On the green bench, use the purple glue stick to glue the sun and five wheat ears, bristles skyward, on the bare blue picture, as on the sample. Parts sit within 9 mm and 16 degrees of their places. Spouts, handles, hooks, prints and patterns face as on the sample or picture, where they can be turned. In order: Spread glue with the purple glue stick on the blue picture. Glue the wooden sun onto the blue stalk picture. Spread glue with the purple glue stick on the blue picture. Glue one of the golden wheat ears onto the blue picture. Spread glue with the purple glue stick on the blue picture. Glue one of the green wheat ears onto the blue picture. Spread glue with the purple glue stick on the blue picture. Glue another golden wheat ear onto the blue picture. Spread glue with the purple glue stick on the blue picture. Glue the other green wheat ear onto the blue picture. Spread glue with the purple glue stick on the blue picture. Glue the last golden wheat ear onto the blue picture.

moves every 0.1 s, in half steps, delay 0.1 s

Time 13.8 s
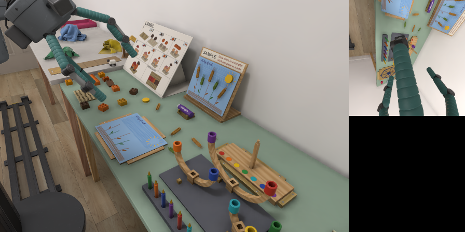C533 R464553363555582512498486599128e405450393

hold
B500497500
B500490500
B500480500
B500471500
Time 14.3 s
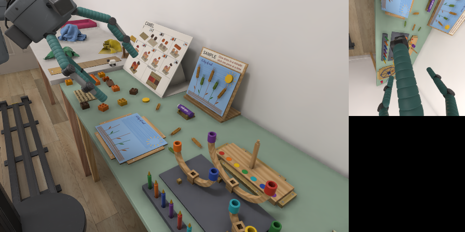C533 R465553361556582512498487599128e406450391

B500462500
B500453500
B500447500
B500442499
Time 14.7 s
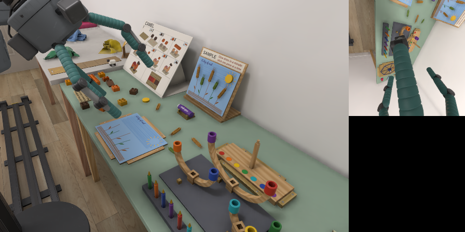C533 R475553346556582512498487599128e415450378

B500437499
B500434500
B500433500
B500433500
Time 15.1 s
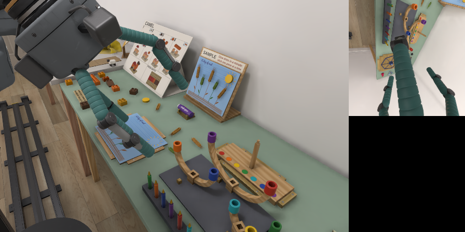C533 R491553322556582512499486599128e430450355

B500435500
B500438500
B500442499
B500448499
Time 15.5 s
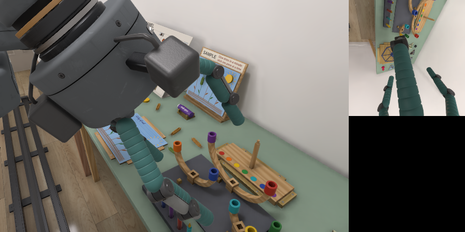C533 R507553298555582512499486599128e446450330

B500454500
B500461500
B500471500
B500480500
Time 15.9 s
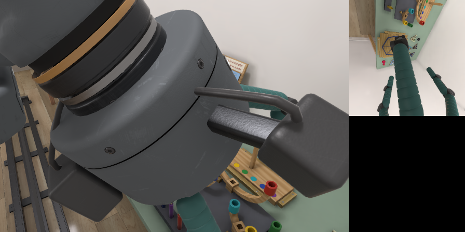C533 R517553281555582512499486599128e458450313

B500490500
hold
hold
R498498531498498500460 B500500500
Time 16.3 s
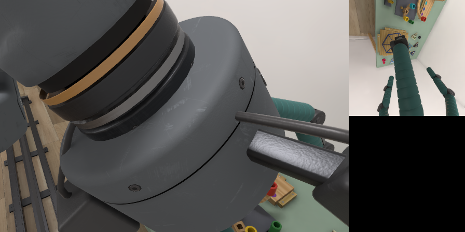C533 R519553278555582512499486599128e461450308

R495500562498494500460
R493500595492482501460
R493498617484468503460
R492498630476452504460
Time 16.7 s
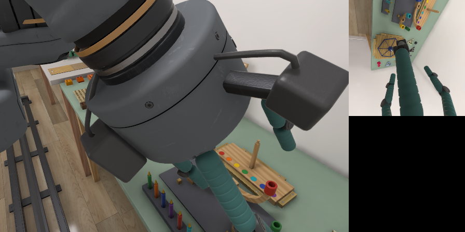C533 R518553298553584514485493599104e458447322

R492500632473436507460
R494500629471422505460
R493500625470412504460
R493498625472410501465
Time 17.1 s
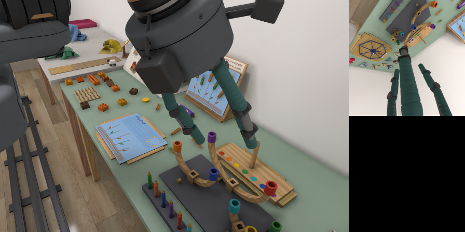C533 R517552323542589520441510580073e456445335

R493498627476408500500
R494498629482408499500
R493498627485408497500
R493498627489406494500
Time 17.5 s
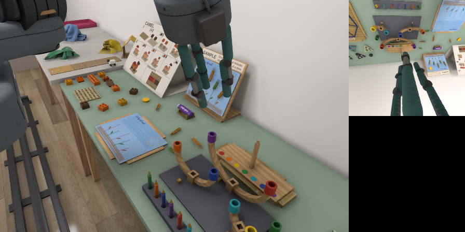C533 R515552354523593528403521510042e456444349

R493498627495406493500
R493498627498406490500
R495498627502406489500
R496498629506408489500
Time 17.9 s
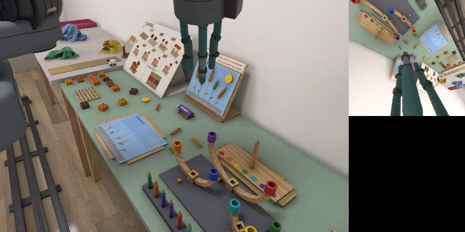C533 R514552379508594533418525449042e460446355

R496498629510408486500
R494498629516408485500
R493498627519408484500
R496498629523410483500
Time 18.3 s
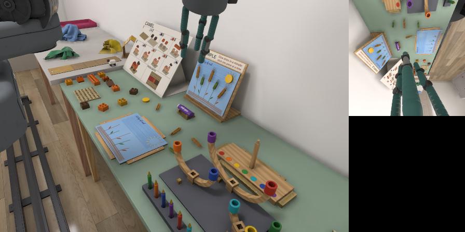C533 R512551408490592539474535410042e469451365

R497500629525416483500
R496500631526428485500
R496498629522444488500
R495496615517462493500
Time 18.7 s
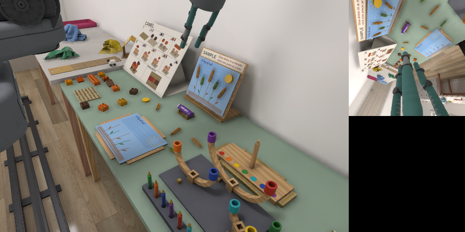C533 R511552436475587542533548419042e480461378

R498498596513478495500
R499498571509492496500
R501498549506500499500
R503496526
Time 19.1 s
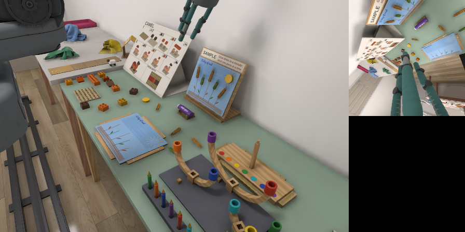C533 R509551455471586543547552429042e484472390

hold
hold
R502500500502500500500
hold
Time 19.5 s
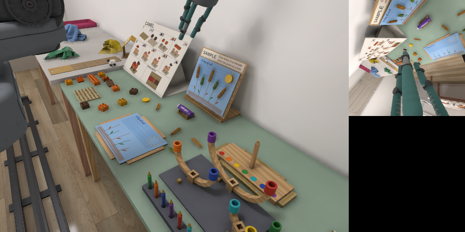C533 R510551457471585544546553429042e485474391

hold
hold
R502504498
R500512498e496514503
R500522500e496526503
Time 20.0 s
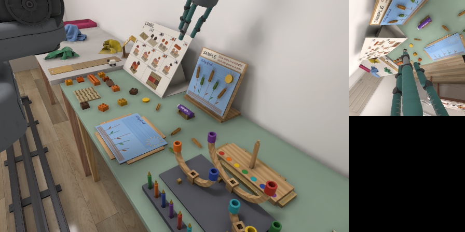C533 R510552457471585544546553429042e484475391

R500530502e498532500
R502536500e500536500
R500544500e500540500
R500552500e502542502
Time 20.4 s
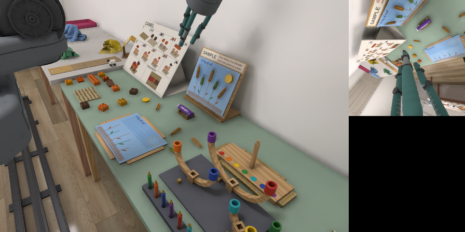C533 R510558457471585544546553429042e484481392

R500544500e500538500
R500536500e500536500
R500536500e500536500
R500536500e500536500
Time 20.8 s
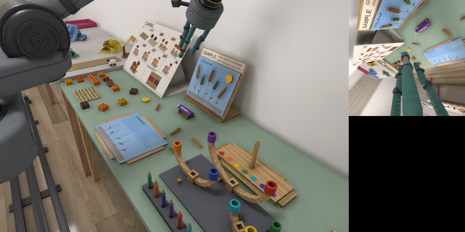C533 R510569457471585544546553429042e485491392

R500534500e500536500
R500534500e498536498
R500538500e500538500
R500540500e500538500
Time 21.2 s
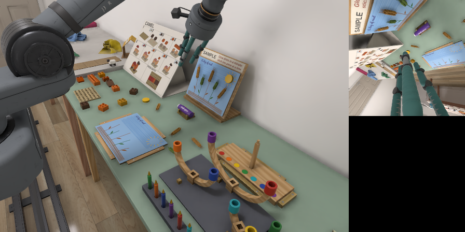C533 R510576457471585544546553429042e484497392

R500538500e500538500
R500538500e500538500
R500536500e500536500
R500536500e500536500
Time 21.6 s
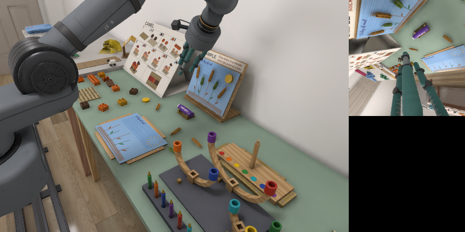C533 R510585457471585544546553429042e485506392

R500536500e500536500
R500536500e500536500
R500536500e500536500
R500536500e500536500
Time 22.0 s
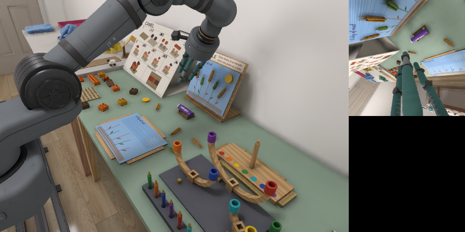C533 R510593457471585544546553429042e485514392

R500536500e500536500
R500534500e500536500
R500536500e500536500
R500534500e500536500
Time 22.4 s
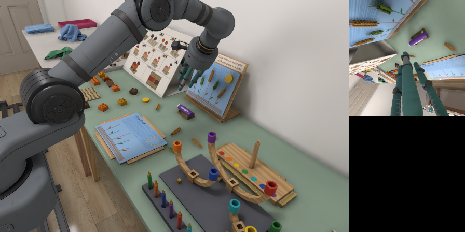C533 R510601457471585544546553429042e485522392

R500536500e500538500
R500538500e500538500
R500538500e500538500
R500538500e500538500
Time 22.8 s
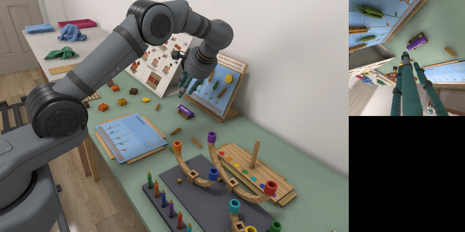C533 R510609457471585544546553429042e485530392

R500538500e500538500
R500534500e498536498
R500526500e498534498
R500516500e498524498
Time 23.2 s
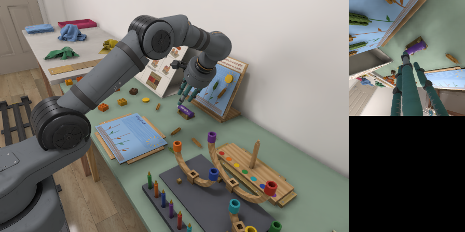C533 R510618457471585544546553429042e484541391

R500508500
hold
hold
hold
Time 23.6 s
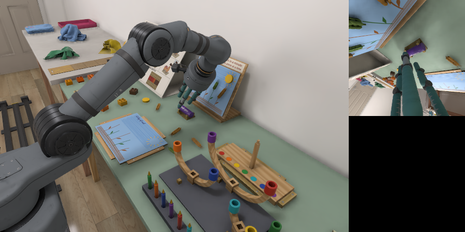C533 R510619457471585544546553429042e484542391

hold
R507522497
R513542495500500500493
R512542498
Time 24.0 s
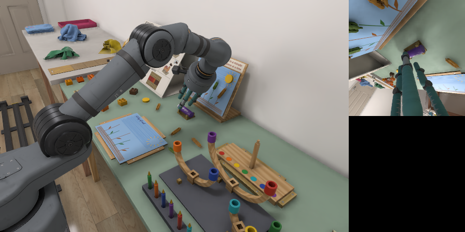C533 R511622457471585544546553429042e485543392

R504528499
R500514500
hold
R500502500
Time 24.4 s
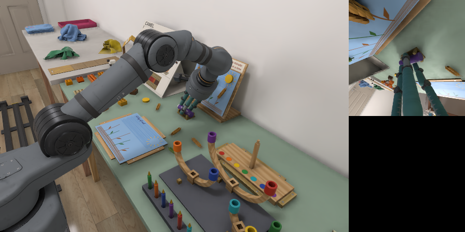C533 R512628457471585544546553429035e487546392

hold
hold
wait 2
R500502500500500500487
hold
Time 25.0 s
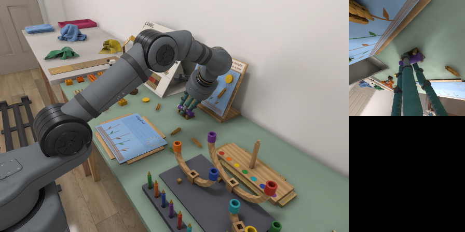C533 R512628457471585544546553429035e487546392

hold
hold
hold
hold
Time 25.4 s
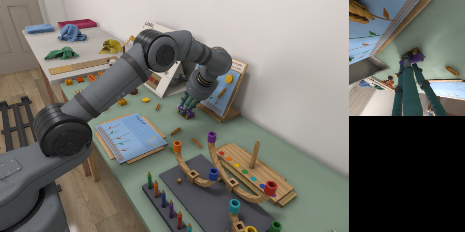C533 R512628457471584545546553429029e487546392

R500498500
R500474498
R496450491497498496500
R480452457493494483500
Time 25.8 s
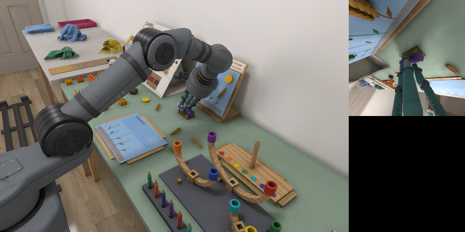C533 R512622456472585544547552429028e485543391

R461470424486490470500e407402472
R452478417478484457500
R454484425470480447500
R454488429463478444500
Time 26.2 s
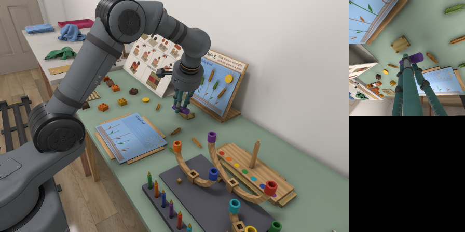C533 R503617439497595530567524430028e461522386

R453486431459478445500
R453488435456476447500
R452490440452478450500
R453496442448480453500
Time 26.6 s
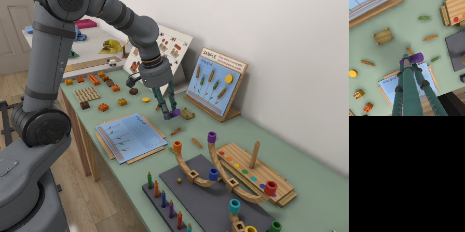C533 R492614425532595503579475443028e434514385

R453502444449480455500
R455512445452484460500
R457518445460488469500
R469518455474494480500
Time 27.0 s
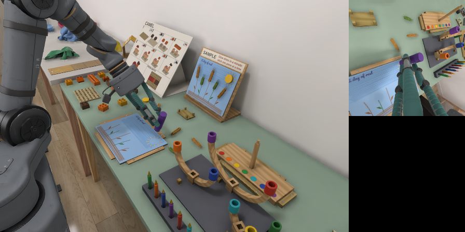C533 R483616414557580481573440466028e421515390

R482514469488498492500
R491510483
R497504494
hold
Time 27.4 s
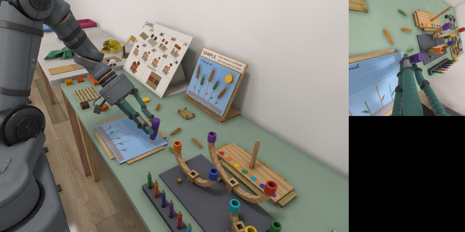C533 R479618408562575476570434473028e416516393

hold
R496510501
R494520503
R499518506
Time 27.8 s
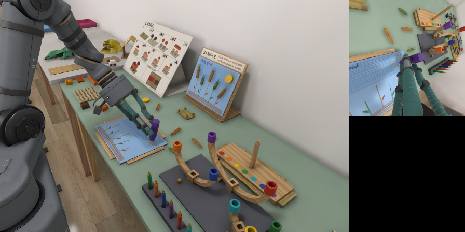C533 R479620408562575475570434473028e417517395

R507512507
R514506510
R523506516
R525506516
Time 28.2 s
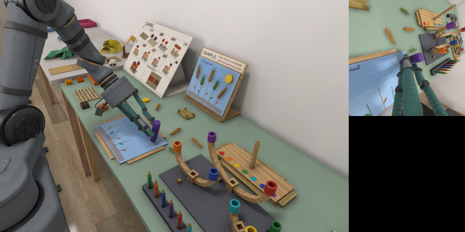C533 R480621410561575475570434473028e418518397

R521506514
R514506512
hold
hold
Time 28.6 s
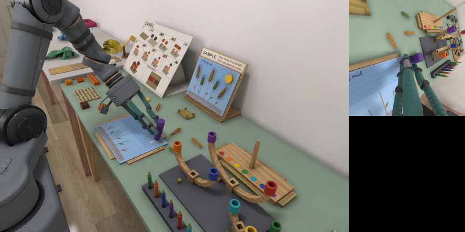C533 R483621412561575474570434473028e421519398

R508482509
R512460520504500501500
R523460538517506513500
R538474560533510524500
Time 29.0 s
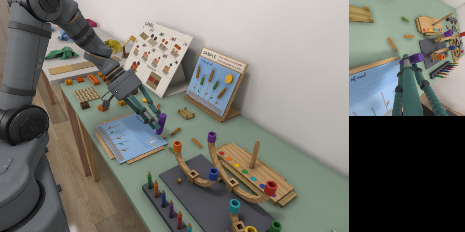C533 R485616415560577477571436471028e420518396

R546488563543514533500
R545496555548516538500
R544500551549518544500
R544504553547520546500
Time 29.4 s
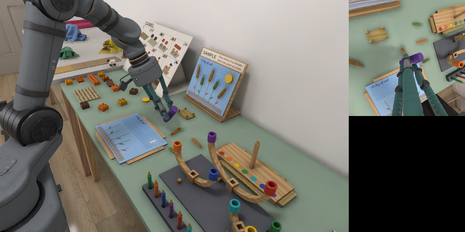C533 R494614427536593497578468446028e432516390

R541508555544520549500
R537508556540520550500
R537508558538522554500
R536508560537522554500
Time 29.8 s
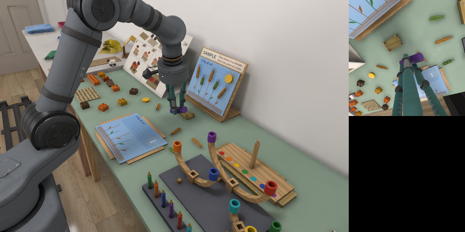C533 R503615439502597522570514430028e455520387

R537508568532518553500
R534508573525516548500
R525518558516510530500
R515528538508506511500
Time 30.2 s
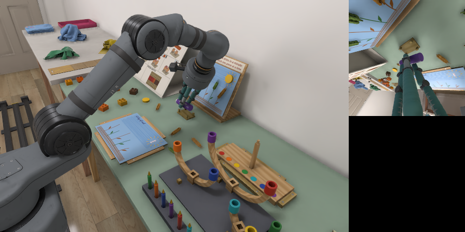C533 R511618453472587541549550428028e481537389

R506534519
R503540507
R502536500
R500524500
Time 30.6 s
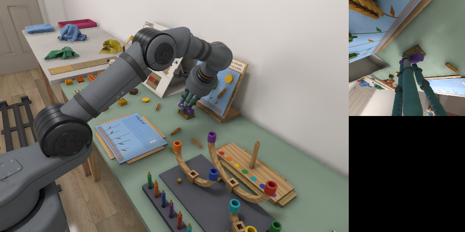C533 R512625457471585544546553429028e486545392

R498512500
hold
hold
R500502500500500500510
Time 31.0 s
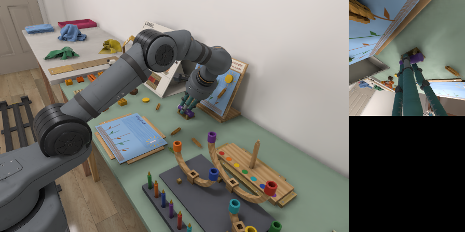C533 R512628457471585544547553429028e486546392

hold
hold
hold
R498484500
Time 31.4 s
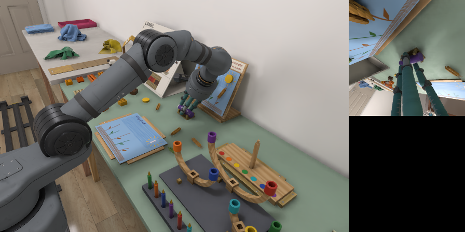C533 R512628457471585544547553429038e486546392

R498460500
R483446509500502500512
R452450527500506502500
R419468546502514502500
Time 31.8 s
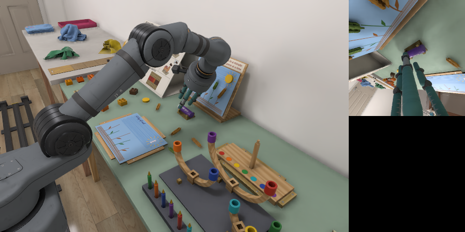C533 R509619458472585545545553428042e484542392

R400492555504526501500e398442523
R393506561509534502500e388450523
R389510561509536502500
R400514553507532503500
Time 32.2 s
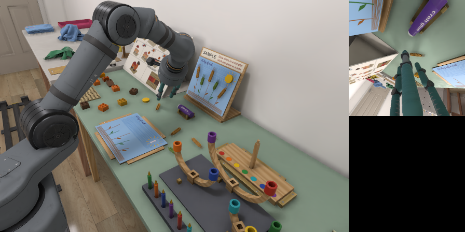C533 R487617471481582554529558424050e464531396

R413520547507526503500
R436524536505518503500
R460520524502508502500
R480512512
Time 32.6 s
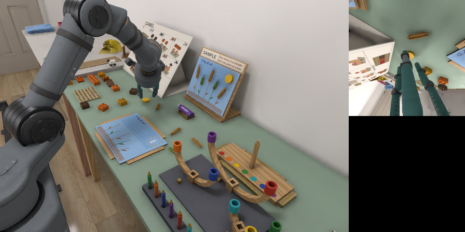C533 R469622481489579560514561422050e446527401

hold
hold
hold
R499514514
R497526525
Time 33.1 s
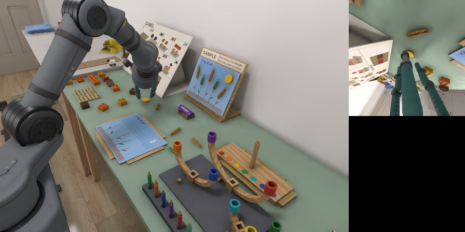C533 R468623481489579560514561422050e445527402

R496528523
R499518514
R499510506
hold
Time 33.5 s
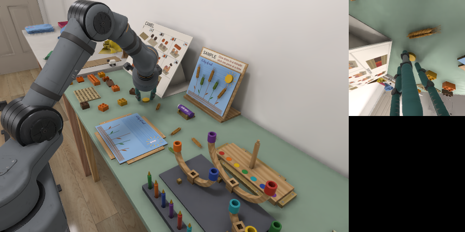C533 R468628486489579560514561422050e446532406

hold
hold
hold
R500500500500500500487
hold
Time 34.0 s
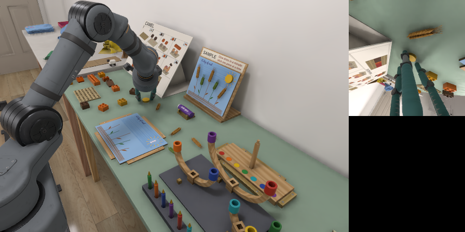C533 R468629486489579560514561422050e446532406

hold
hold
hold
hold
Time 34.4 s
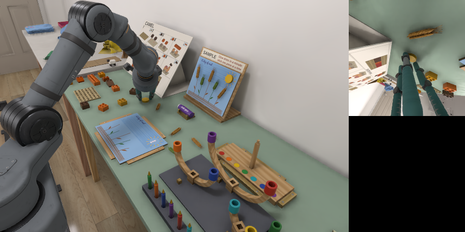C533 R468629486489579560514561422039e446532406

R500496500
R500474498
R502454487
R509456451
R516472414
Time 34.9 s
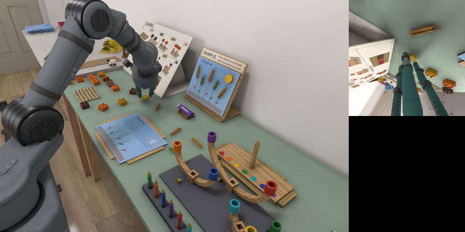C533 R468622483489579561514562423039e445526401

R522486390500498500500
R523496382
R521502382498496502500
R521502382498494502500
